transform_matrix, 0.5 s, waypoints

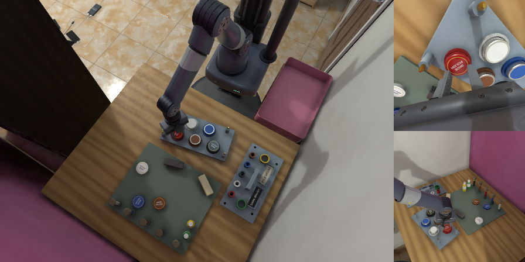R 521 -65 59, 9 15 -98, -87 50 0, 36. Base. Camera 824 168 1116, -31 -14 -94, -44 90 1
matrix: -0.491 -0.866 0.091 0.521 -0.853 0.500 0.151 -0.065 -0.177 -0.003 -0.984 0.059; gripper: 0.036
base: 0.000 0.000 0.000

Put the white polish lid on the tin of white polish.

matrix: -0.493 -0.866 0.081 0.555 -0.856 0.499 0.131 -0.077 -0.154 -0.005 -0.988 0.082; gripper: 0.072
